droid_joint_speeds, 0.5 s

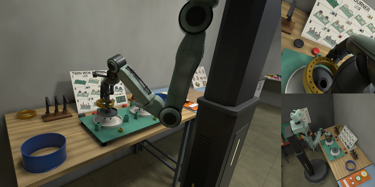R joints -35 -2 134 -30 -106 39, 453 154 172, 0 1 -100, 94 -33 -1, 93, tips 20 2 149, 31 115 152, 8 113 150, -13 51 67. Torso joints 675. Base. Camera -293 589 503, 70 -65 -30, -66 -75 10

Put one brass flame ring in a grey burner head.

[0.09, -0.10, 0.01, 0.05, 0.11, -0.01, 0.33, 0.000, 0.000, 0.000, 0.000, 0.000, 0.000, 0.000, 0.000, 0.000, 0.000, 0.000, 0.000, 0.000, 0.000, 0.000, 0.000]
